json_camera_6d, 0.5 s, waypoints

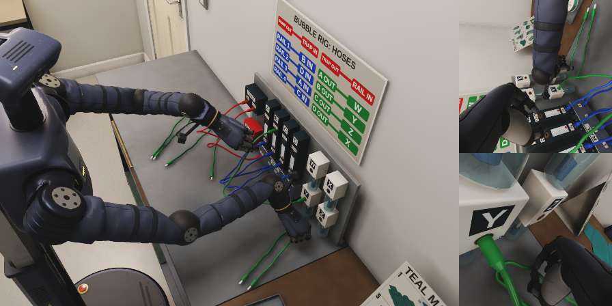R 219 276 1319, 0 71 70, 76 46 -46, 0, tips 18 37 107, 19 53 108, 7 45 63, -10 43 56, -22 41 51. L 57 -26 1256, 61 19 77, -55 -59 59, 11, tips 15 -28 124, 15 -66 125, 6 -43 74, -10 -40 66, -21 -39 59. Base. Camera 1157, 0 -71 -71
{"right": {"position": [0.219, 0.276, 1.319], "rotation": [0.646, -0.538, 0.542, 0.764, 0.455, -0.458], "gripper": 0.000, "thumb": [0.018, 0.037, 0.107], "index": [0.019, 0.053, 0.108], "middle": [0.007, 0.045, 0.063], "ring": [-0.010, 0.043, 0.056], "little": [-0.022, 0.041, 0.051]}, "left": {"position": [0.057, -0.026, 1.256], "rotation": [-0.569, 0.780, 0.259, -0.547, -0.595, 0.589], "gripper": 0.011, "thumb": [0.015, -0.028, 0.124], "index": [0.015, -0.066, 0.125], "middle": [0.006, -0.043, 0.074], "ring": [-0.010, -0.040, 0.066], "little": [-0.021, -0.039, 0.059]}, "base": [0.000, 0.000, 0.000]}

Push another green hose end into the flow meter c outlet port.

{"right": {"position": [0.219, 0.276, 1.319], "rotation": [0.646, -0.538, 0.542, 0.764, 0.455, -0.458], "gripper": 0.000, "thumb": [0.019, 0.045, 0.103], "index": [0.020, 0.046, 0.105], "middle": [0.007, 0.045, 0.063], "ring": [-0.010, 0.042, 0.056], "little": [-0.021, 0.041, 0.051]}, "left": {"position": [0.057, -0.026, 1.256], "rotation": [-0.569, 0.780, 0.259, -0.547, -0.595, 0.589], "gripper": 0.011, "thumb": [0.015, -0.028, 0.125], "index": [0.015, -0.066, 0.125], "middle": [0.006, -0.044, 0.074], "ring": [-0.010, -0.040, 0.066], "little": [-0.022, -0.040, 0.058]}, "base": [0.000, 0.000, 0.000]}
